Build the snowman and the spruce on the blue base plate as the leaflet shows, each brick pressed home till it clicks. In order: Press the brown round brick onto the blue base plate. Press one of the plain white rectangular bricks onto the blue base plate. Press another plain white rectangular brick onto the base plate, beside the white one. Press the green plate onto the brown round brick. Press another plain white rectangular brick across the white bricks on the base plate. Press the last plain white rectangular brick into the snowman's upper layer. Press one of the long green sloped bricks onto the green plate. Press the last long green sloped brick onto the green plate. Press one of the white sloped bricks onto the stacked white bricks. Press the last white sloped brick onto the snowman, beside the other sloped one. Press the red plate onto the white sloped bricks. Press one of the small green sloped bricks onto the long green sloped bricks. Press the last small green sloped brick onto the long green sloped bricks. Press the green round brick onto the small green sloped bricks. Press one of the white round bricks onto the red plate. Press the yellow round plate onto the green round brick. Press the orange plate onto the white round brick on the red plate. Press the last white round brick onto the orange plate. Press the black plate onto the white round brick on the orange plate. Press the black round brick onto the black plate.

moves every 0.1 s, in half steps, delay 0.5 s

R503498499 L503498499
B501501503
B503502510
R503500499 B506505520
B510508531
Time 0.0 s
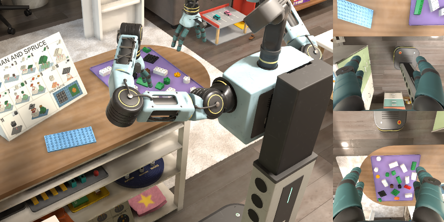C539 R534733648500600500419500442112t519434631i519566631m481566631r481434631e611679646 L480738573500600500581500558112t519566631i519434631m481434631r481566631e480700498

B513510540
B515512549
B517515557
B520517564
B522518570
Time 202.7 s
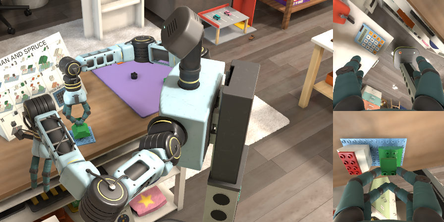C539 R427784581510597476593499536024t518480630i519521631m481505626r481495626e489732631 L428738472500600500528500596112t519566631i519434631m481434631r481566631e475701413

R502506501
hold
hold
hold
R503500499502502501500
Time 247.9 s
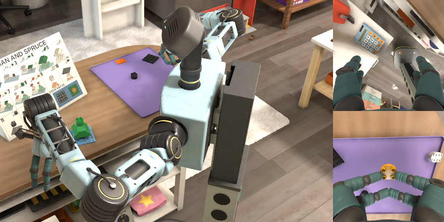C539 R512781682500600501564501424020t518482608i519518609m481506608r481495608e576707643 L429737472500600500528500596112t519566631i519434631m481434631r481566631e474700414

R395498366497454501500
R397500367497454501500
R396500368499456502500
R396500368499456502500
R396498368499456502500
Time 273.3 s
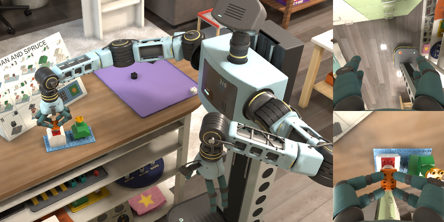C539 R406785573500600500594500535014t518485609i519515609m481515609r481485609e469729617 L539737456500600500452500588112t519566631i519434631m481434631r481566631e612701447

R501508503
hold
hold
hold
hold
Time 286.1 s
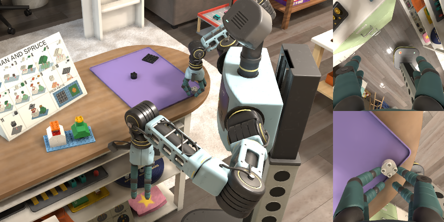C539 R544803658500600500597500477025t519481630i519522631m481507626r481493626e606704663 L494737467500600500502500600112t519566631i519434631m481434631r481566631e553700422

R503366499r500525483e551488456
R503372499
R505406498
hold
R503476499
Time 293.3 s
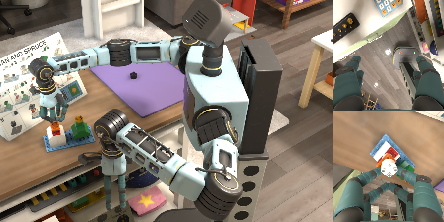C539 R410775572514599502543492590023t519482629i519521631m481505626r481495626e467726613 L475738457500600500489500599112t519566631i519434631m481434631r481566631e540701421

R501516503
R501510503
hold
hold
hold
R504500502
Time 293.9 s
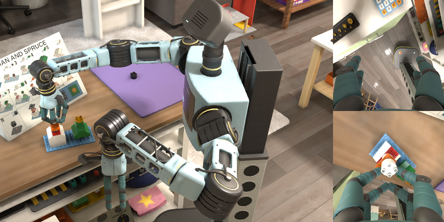C539 R410777572514599502544492589023t519482629i519521630m481505626r481495626e467727613 L475738457500600500489500599112t519566631i519434631m481434631r481566631e540701421

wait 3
R504500502
R504502502
R504506502
R504508502
R501512503
R501514503
R498520504500498500500t500526489i501457472
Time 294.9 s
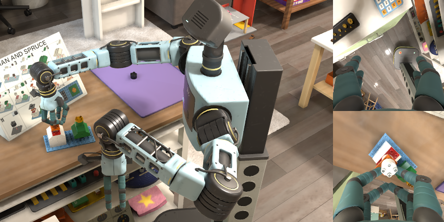C539 R410779572514599502544492589023t519482629i519521630m481505626r481495626e467727613 L475738457500600500489500599112t519566631i519434631m481434631r481566631e540701421

R498524506
hold
hold
R498512504t500526487i500457474
R501506503
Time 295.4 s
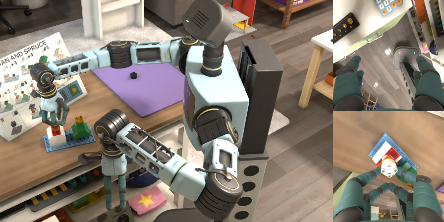C539 R410780572513599502544492589023t519482629i519521630m481505626r481495626e467728612 L476737457500600500489500599112t519566631i519434631m481434631r481566631e540701421

R501504503
hold
hold
hold
R501508503
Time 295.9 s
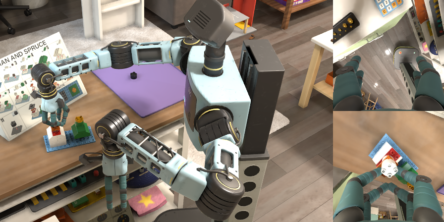C539 R410780572513599502544493590023t518482629i519521631m481505626r481495626e467728612 L476738457500600500489500599112t519566631i519434631m481434631r481566631e540700421

R501512503498502499500
R498518504
R498524506
R496526505
hold
R498516504
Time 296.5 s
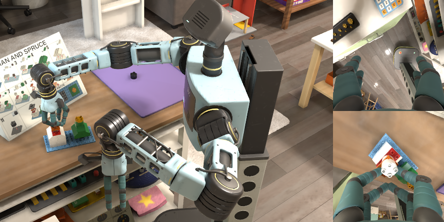C539 R410780572513599502544493590023t518482629i519521631m481505626r481495626e467728612 L476737457500600500489500599112t519566631i519434631m481434631r481566631e540700421

R503506503
R503504503
hold
hold
hold
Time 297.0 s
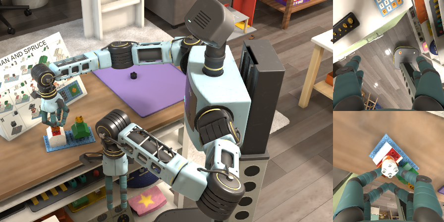C539 R410780572512599502544493589022t518483628i519522631m481505626r481495626e467728612 L476737457500600500489500599112t519566631i519434631m481434631r481566631e540700421

R501500503
R501496503
R501494503
hold
R503496503500500500500
R504496502
hold
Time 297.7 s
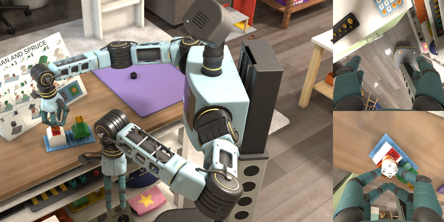C539 R410780572513599502544493589023t518483629i519521631m481505626r481495626e467728613 L475738457500600500489500599112t519566631i519434631m481434631r481566631e540700421

hold
hold
Rt500520491i500466482m500480487r500520487
Rt500507497i500487496m500493496r500507496
Rt500499500i500501500m500501500r500499500
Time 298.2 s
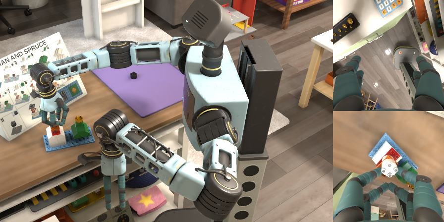C539 R409780573514599502544493589023t518482629i519521631m481505626r481495626e467728613 L475737457500600500489500599112t519566631i519434631m481434631r481566631e540701421

Rt500497500i500503500m500503500r500497500
Rt500496500i500505500m500505500r500495500
Rt500491501i500507500m500515503r500485503
Rt500492502i500505500m500517504r500484504
Rt500496502i500501500m500515504r500485504
Rm500510502r500490502
Rr500494501
Rm500503501r500497501
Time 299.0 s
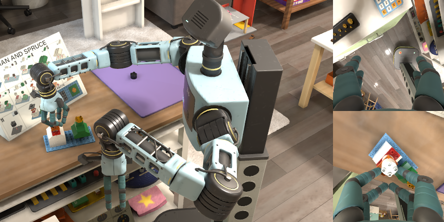C539 R410780572513599502544493589034t518477629i519527631m481511627r481489627e467728613 L475737457500600500489500599112t519566631i519434631m481434631r481566631e540701421

Rr500498501
Rt500499500
Rm500501500
hold
R503494503
R503472503
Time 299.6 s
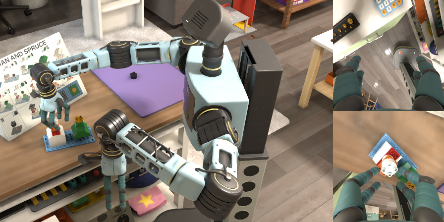C539 R410780572513599502544493589040t518472631i519528631m481528631r481472631e467728613 L475738457500600500489500599112t519566631i519434631m481434631r481566631e540701421

R503452503
R502454501
R502468501
hold
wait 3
Rt500498501i500502501m500502501r500498501
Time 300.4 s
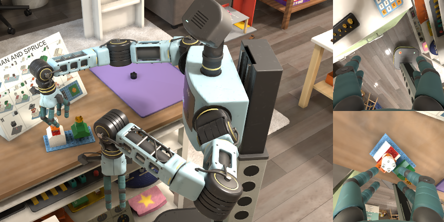C539 R410773572513599502544493589040t518472631i519528631m481528631r481472631e467725613 L475737457500600500489500599112t519566631i519434631m481434631r481566631e540701421

Rt500489502i500511502m500511502r500489502
Rt500477503i500525503m500524503r500476503
Rt500468500i500533500m500532500r500468500
Rt500475498i500529498m500529498r500471498
Rt500484497i500518497m500518497
hold
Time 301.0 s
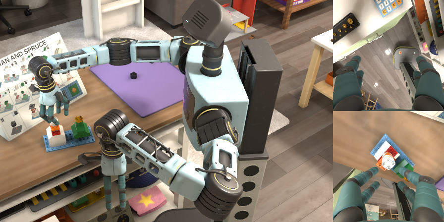C539 R409773572513599502544493589046t518469632i519531632m481531632r481469632e467725613 L475738457500600500489500599112t519566631i519434631m481434631r481566631e540701421

hold
Rr500499499
R510492517500504500500t500512500i500489500m500489500r500512500
R527478546500512500500r500512500
R544468581499522502500t500510499i500490499m500489499r500510499
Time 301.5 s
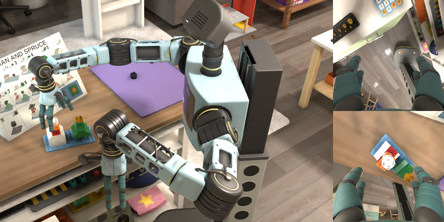C539 R409773572513599502544493589112t518434631i519565632m481565631r481434632e467725613 L475738457500600500489500599112t519566631i519434631m481434631r481566631e540701421

R561466614499532502500t500510499i500491499m500490499r500509499e544496639
R573472636499540502500t500511498i500490499m500490499r500510499e562494653
R582480648499542502500t500512493i500489497m500488494r500511496
R584488652499544502500t500515486i500488490m500487488r500512490
R586494654500544500500t500516483i500485485m500483483r500516484
R586498654502546501500t500512487i500485484m500486485r500515484
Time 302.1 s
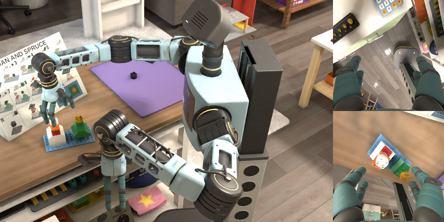C539 R413770579513599501550493586092t518446631i519555632m481554631r481446632e470725626 L475738457500600500489500599112t519566631i519434631m481434631r481566631e540701421

R586498654502544501500t500509491i500488487m500489489r500512487
R586498654502544501500t500507495i500491491m500491493r500509491
R586498654502544501500t500502498i500492495r500507495
R584498652502546501500t500503499i500498498m500498498r500502498
R584498652502546501500i500498499m500498499r500503499
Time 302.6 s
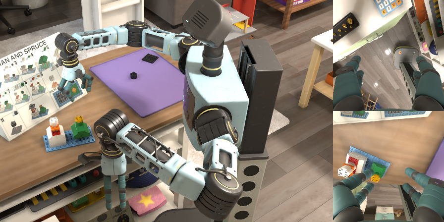C539 R428767608509600497573496569050t519469616i519536621m481534619r481465621e488724654 L475737457500600500489500599112t519566631i519434631m481434631r481566631e540701421

R584498652502544501500i500501499m500498499
R584498652504544502500i500498499m500499500
R584498652504544502500m500499500
R584498652504544502500
R583498651504544502500
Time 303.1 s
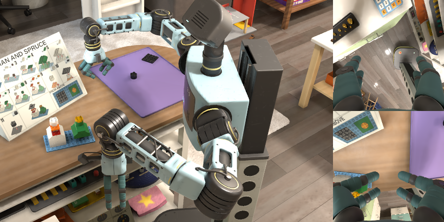C539 R444767637506600495590497544031t518477609i519524610m481523610r481476610e513719670 L475737457500600500489500599112t519566631i519434631m481434631r481566631e540701421

R583498649504544502500e580476494
R583498649504544500500
R583498649504544500500
R584500652506544500500
R584502652506544500500
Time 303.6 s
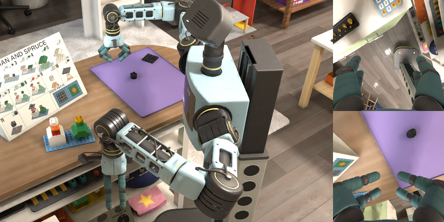C539 R459767667503600495599498515028t518478609i519523609m481522609r481478609e536710673 L475737457500600500489500599112t519566631i519434631m481434631r481566631e540700421

R582514647506544500500
R578536641506542500500
R574566630506538500500e484518507
R566594618506534500500e473530508
R553610598506528500500
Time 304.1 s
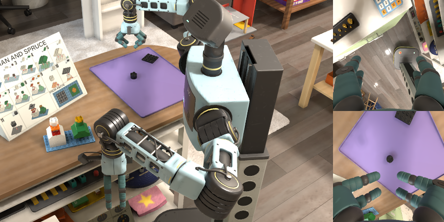C539 R477767699501600496598498483028t518478609i519523609m481522609r481478609e546707671 L475737458500600500489500599112t519566631i519434631m481434631r481566631e540700421

R542614576504522500500
R530602553504516500500
R519580534
R510556517
R506536507504502500500
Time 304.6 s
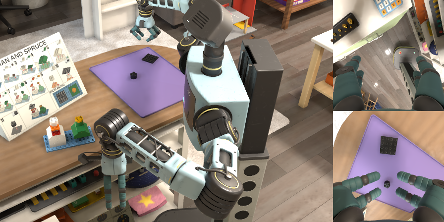C539 R489778722500600497592499460028t518478609i519522609m481522609r481478609e543710672 L475737458500600500489500599112t519566631i519434631m481434631r481566631e540700421

hold
hold
R501502498
hold
hold
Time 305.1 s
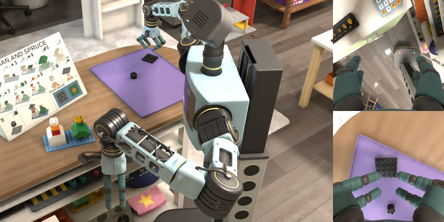C539 R494796732500600499588499452028t518478609i519522609m481522609r481478609e536715673 L475737458500600500489500599112t519566631i519434631m481434631r481566631e540700421

hold
hold
R501498498
hold
R500498496
hold
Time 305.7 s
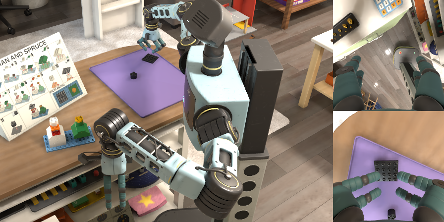C539 R494797732500600500588500452028t518478609i519522609m481522609r481478609e536715673 L475737458500600500489500599112t519566631i519434631m481434631r481566631e540700421

hold
R503498499
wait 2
R497522501t500502499i500498499m500497499r500502499
R493546501500498500500t500506497i500492496m500492496r500508496
R493560501t500502499i500496498m500496498r500504498
R497560501t500506497i500491495m500491495r500509495
R502544501t500499502i500501502m500502502r500498502
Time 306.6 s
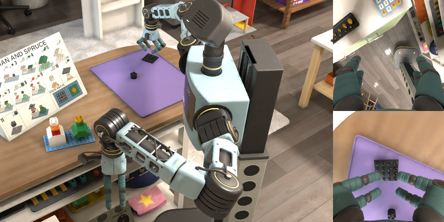C539 R494797731500600500588500452028t518478609i519522609m481522609r481478609e536715673 L475737458500600500489500599112t519566631i519434631m481434631r481566631e540700421

R502528501
hold
hold
Ri500502501m500502501
Rt500498501r500499501
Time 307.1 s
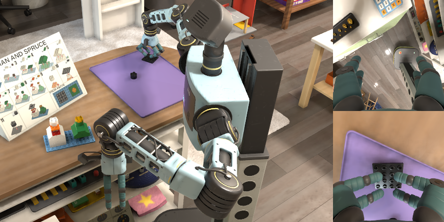C539 R493807732500600499588499452015t518484607i519515606m481514606r481485606e529719673 L475737458500600500489500599112t519566631i519434631m481434631r481566631e540700421

Ri500503502m500503502
Rr500498502
Rt500504501i500497502m500497502r500504502
Ri500496501m500496501r500504501
Rt500505501r500504501
Rt500501500i500495500m500495500r500500501
Rt500501499i500498499m500498499r500502499
Rt500504497i500495497m500495497r500505497
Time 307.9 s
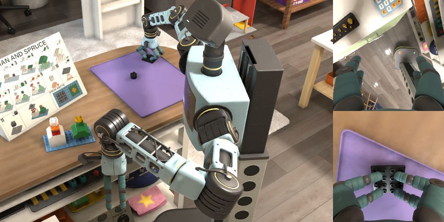C539 R493808732500600500588500452017t518483609i519517609m481516609r481483609e528720673 L475738457500600500489500599112t519566631i519434631m481434631r481566631e540700421

Rt500506495i500493494m500493494r500509494
Ri500492494m500492494
Rt500506496
R503498499
R503494499
R503486499
R501474498
R503462499
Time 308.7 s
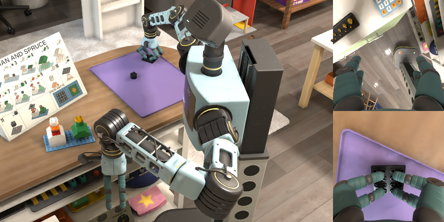C539 R493808732500600500588500452014t519485609i519515609m481515609r481485609e528720673 L475737457500600500489500599112t519566631i519434631m481434631r481566631e540700421

R502450496
R496432488500498500500
R490412476500496500500
R479388457499494502500e566468497
R466374436499490502500
R453376414500486500500
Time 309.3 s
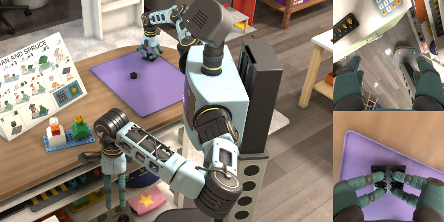C539 R493804732500600500588500452014t519485609i519515609m481515609r481485609e531718673 L475737458500600500489500599112t519566631i519434631m481434631r481566631e540700421

R443388396500484500500
R436416378500482500500
R428444366500480500500
R423470358498478499500
R420486352498476499500e479508504
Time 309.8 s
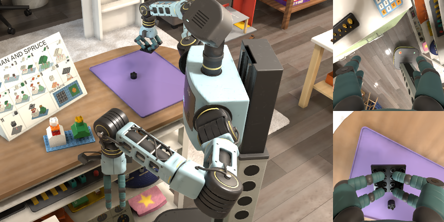C539 R488784723500600500590500457012t518486608i519514609m481515609r481485609e543711672 L475737458500600500489500599112t519566631i519434631m481434631r481566631e540700421

R419494350496476498500
R418496347497476501500
R418498347497476501500
R418500347497476501500
R420500348498476499500
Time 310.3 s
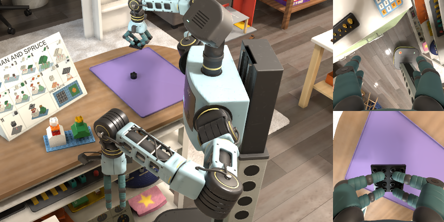C539 R474772698500600501595500469012t518486608i519514609m481515609r481485609e545708672 L475737458500600500489500599112t519566631i519434631m481434631r481566631e540700421

R419500350497476501500
R419498350497476501500
R419498350497478501500
R419500350497478501500
R419498350499478502500t500504498r500509494e376538460
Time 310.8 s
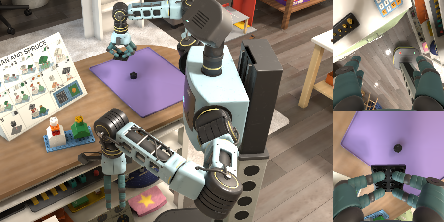C539 R459772673500600501599500483012t518486608i519514609m481515609r481485609e533712673 L475737458500600500489500599112t519566631i519434631m481434631r481566631e540700421

R419498350499476502500
R419498350499476502500
R420498352500476500500
R420498352500476500500
R420498352499478502500
